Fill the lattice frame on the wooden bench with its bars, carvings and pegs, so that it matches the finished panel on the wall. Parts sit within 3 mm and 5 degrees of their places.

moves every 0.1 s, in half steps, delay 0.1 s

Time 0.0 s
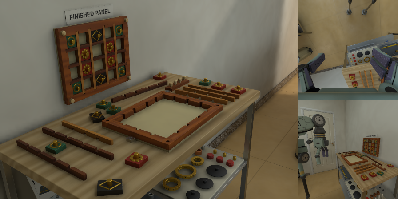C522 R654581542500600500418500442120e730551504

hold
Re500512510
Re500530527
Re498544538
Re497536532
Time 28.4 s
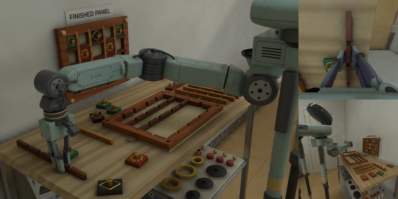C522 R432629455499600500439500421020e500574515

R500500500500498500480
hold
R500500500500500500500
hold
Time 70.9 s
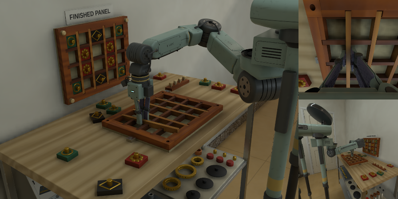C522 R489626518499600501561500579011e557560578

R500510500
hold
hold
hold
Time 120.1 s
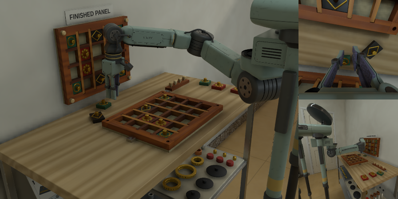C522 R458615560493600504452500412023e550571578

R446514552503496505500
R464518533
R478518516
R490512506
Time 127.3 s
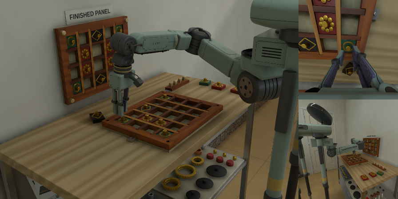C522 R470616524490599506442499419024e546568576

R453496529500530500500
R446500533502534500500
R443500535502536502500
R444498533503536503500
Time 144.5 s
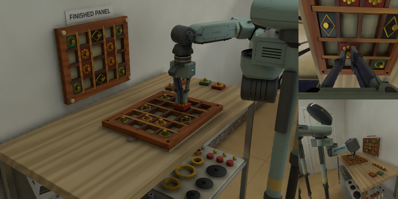C522 R529617543500600501419499559012e611559580

R500508500
R500512500500498500500
R500514500
R500512500
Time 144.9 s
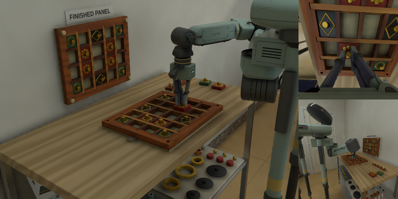C522 R529619543500600501419499558012e611560580

R500510500
R500512500
R500512500
R500512500
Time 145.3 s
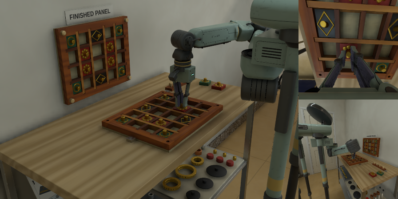C522 R529621544500600501419499558012e611561580

R500510500
R500508500
hold
hold
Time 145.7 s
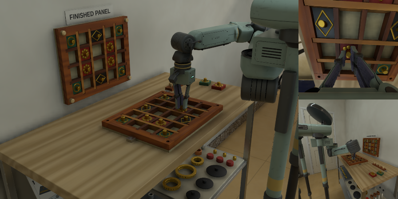C522 R529623544500600501418499558012e611562581

R500502500500500500511
hold
hold
hold
hold
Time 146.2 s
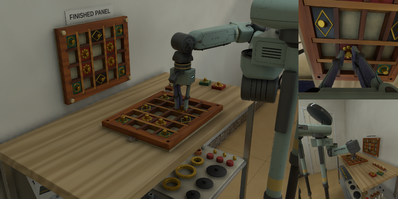C522 R529623544500600501418499558023e611562581

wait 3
R500488500
R502476502500502500500
R506464511500506500500
R510460527500512500500
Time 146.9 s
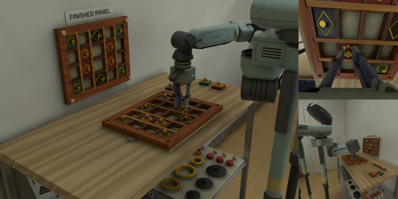C522 R529621544500600501419499558023e611561580

R518472547500520498500
R525488565502528498500
R532498579503536497500
R536500586503540497500
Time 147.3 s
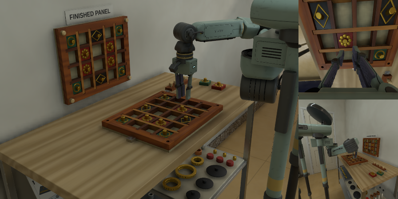C522 R532615552500600502427499569023e618559577

R538500590503540497500
R536500588503538497500
R536500588503540497500
R538500590503542497500
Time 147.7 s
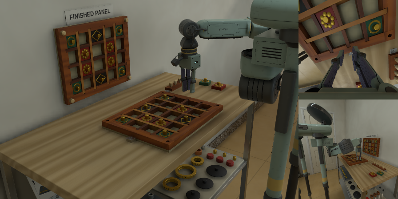C522 R540615570503600502449500586023e628560573

R536500590503540497500
R537500592503540497500
R536500588503540495500
R538500588501542494500
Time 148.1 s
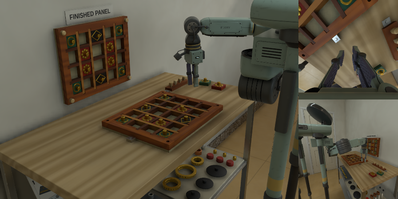C522 R547615589506600502476500597023e632560571

R536500590501540496500
R534500589501538496500
R534500587501540496500
R534500587501540496500
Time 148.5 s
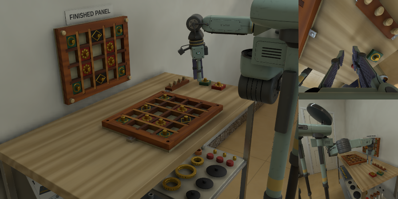C522 R555615608510600499505501600023e631559571

R534500585501538496500
R533502585501538496500
R527506572501532496500
R521512556503526497500
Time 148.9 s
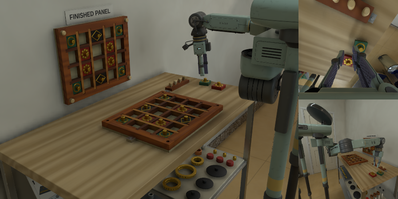C522 R562615626512599495533501594023e626560574

R515518536502516498500
R506518520502508500500
R502512509
R500504502
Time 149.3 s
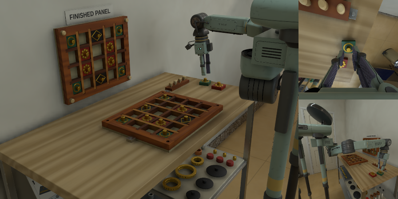C522 R565618634512599494545500589023e624562576

hold
hold
R500512498500498500500
R501524494498498500500
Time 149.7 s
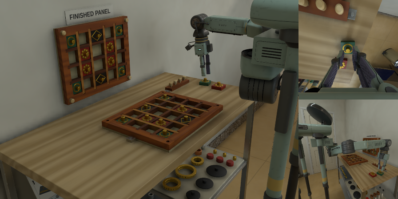C522 R565619634512599494545500589023e624562576

R503530495
R502526498
R502516498
hold
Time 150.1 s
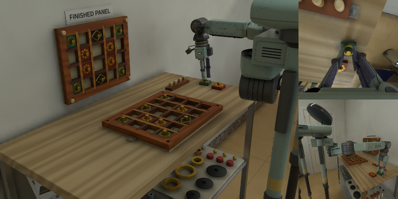C522 R566624634512599494545500590023e625564576

hold
hold
R500500500500498500477
hold
hold
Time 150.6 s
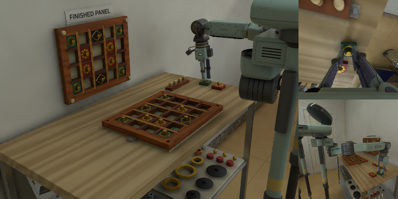C522 R566625633512599494544500590023e625565576

hold
hold
hold
hold
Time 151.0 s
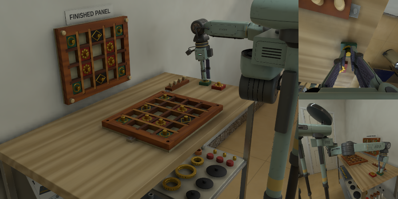C522 R566625633512599494544500590013e625565576

hold
hold
hold
R500488500
R500472500
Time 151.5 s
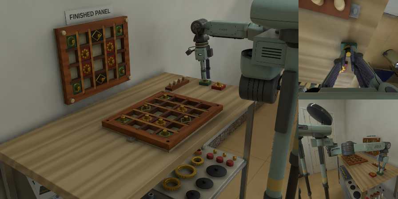C522 R566625633512599494544500590012e625565576

R499450496
R497440487500502500500
R493448466500504498500
R490468443
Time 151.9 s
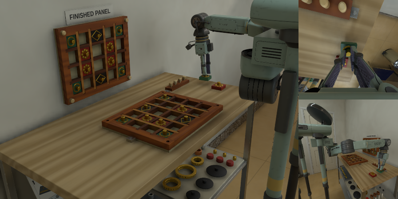C522 R566616632512599494544500590012e625560575

R485486417500504500500
R481494400498508502500
R479498391498508502500
R480500387498508500500
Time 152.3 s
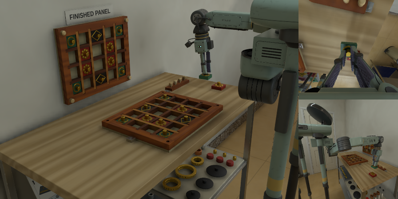C522 R563611617512599494547499588012e630556570

R478502385498508500500e527500481
R478500387498508502500e522518493
R480500387498508502500e516512493
R480500385496508499500e510492490
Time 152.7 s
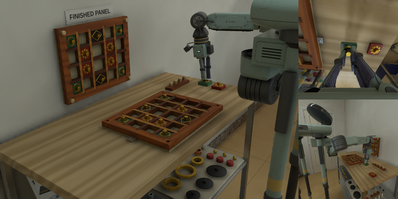C522 R559611593512599494552499585012e636555566

R478500385498508500500
R476500384498508500500e498498502
R478502385498508502500e494514511
R479502391496506501500e487506512
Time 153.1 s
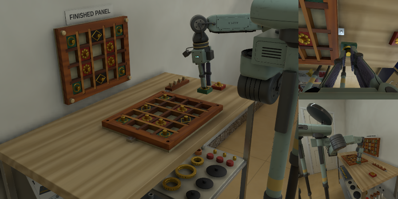C522 R555611570512599493557499582012e637553564

R482508404498506502500e482494508
R486514423498506500500e480504516
R489520448e482524525
R493520474e489530522
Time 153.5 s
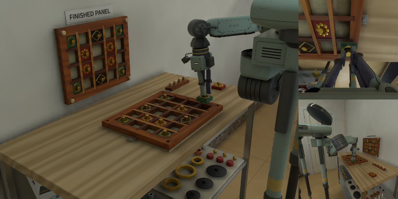C522 R551613550512599493560499580012e634553566

R496512489e495520513
hold
hold
R500500500
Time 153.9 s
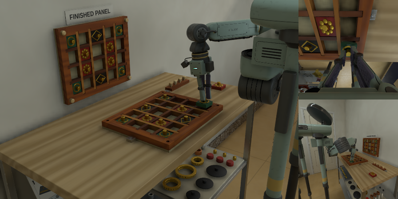C522 R551616547511599491561500579012e632557569

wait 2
R500502500500498500500
R498504500500494502500
R498504500500490502500
R498504500500488502500
R500506500
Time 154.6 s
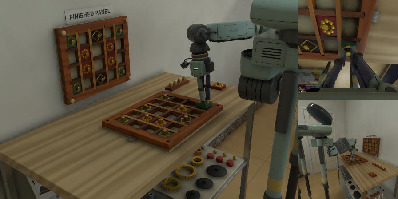C522 R550616547511599492557501582012e632558570

R500510500500496500500
R500512500
R500512500
R500512500
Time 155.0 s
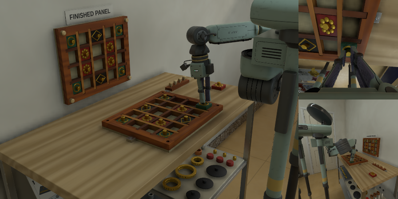C522 R550618547511599492554501584012e632559571

R500512500
R500512500
R500512500
R500512500
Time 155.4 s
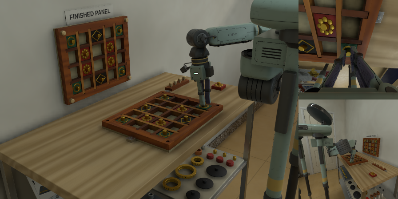C522 R550621547511599492554501584012e632560571

R500510500
R500508500
hold
hold
R500500500
